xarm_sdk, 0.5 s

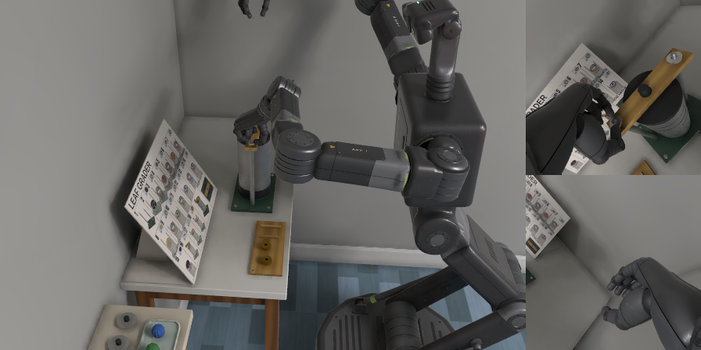R 508 -497 484, 0 0 -100, 95 30 0, 27, tips 15 26 124, 21 68 126, 4 68 125, -12 68 121, -28 70 109. L 491 -105 236, 0 0 -100, -96 29 0, 7, tips 18 -31 107, 18 -62 108, 6 -45 64, -10 -42 57, -22 -41 52. Base. Camera 343 1272 1132, 7 -81 -59, -100 -8 0
right.set_servo_cartesian([508.2, -497.1, 484.0, 179.9, -0.1, 107.4])
right.set_gripper_position(242)
right.move_thumb(14.5, 25.7, 124.4)
right.move_index(20.8, 68.2, 125.8)
right.move_middle(3.7, 67.9, 125.1)
right.move_ring(-12.5, 68.2, 121.4)
right.move_little(-27.5, 70.4, 109.4)
left.set_servo_cartesian([491.5, -105.2, 235.7, 180.0, 0.2, -107.1])
left.set_gripper_position(64)
left.move_thumb(17.9, -30.9, 106.6)
left.move_index(18.2, -61.5, 108.3)
left.move_middle(6.5, -44.7, 64.3)
left.move_ring(-10.3, -41.7, 57.4)
left.move_little(-21.8, -41.4, 51.9)
base.move(0.0, 0.0, 0.0)

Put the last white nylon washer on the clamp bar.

right.set_servo_cartesian([508.2, -496.9, 484.0, 179.9, -0.1, 107.4])
right.set_gripper_position(247)
right.move_index(20.9, 69.0, 125.8)
right.move_middle(3.7, 68.0, 125.0)
right.move_ring(-12.4, 68.2, 121.4)
right.move_little(-27.5, 70.6, 109.4)
left.set_servo_cartesian([491.5, -105.5, 250.0, 180.0, 0.2, -107.1])
left.set_gripper_position(149)
left.move_thumb(16.8, -24.0, 106.7)
left.move_index(17.1, -69.3, 107.8)
left.move_middle(6.5, -44.3, 69.3)
left.move_ring(-10.2, -39.9, 60.0)
left.move_little(-21.8, -40.9, 53.8)
base.move(0.0, -0.1, 0.0)
